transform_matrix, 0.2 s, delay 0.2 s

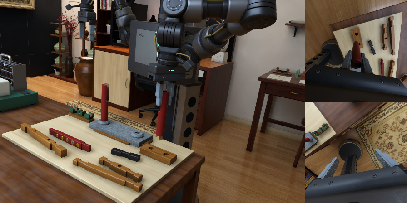R 358 -219 1096, 1 0 -100, -1 -100 0, 110. L 387 442 963, 0 0 -100, 99 -16 0, 25. Camera 922 1043 1209, -60 -74 -30, -79 61 9
right matrix: 1.000 -0.007 0.006 0.358 -0.007 -1.000 0.003 -0.219 0.006 -0.003 -1.000 1.096; gripper: 0.110
left matrix: 0.157 0.988 0.003 0.387 0.988 -0.157 -0.002 0.442 -0.001 0.004 -1.000 0.963; gripper: 0.025

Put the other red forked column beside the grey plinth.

left matrix: 0.444 0.896 -0.002 0.387 0.896 -0.444 -0.005 0.408 -0.006 0.000 -1.000 0.970; gripper: 0.000
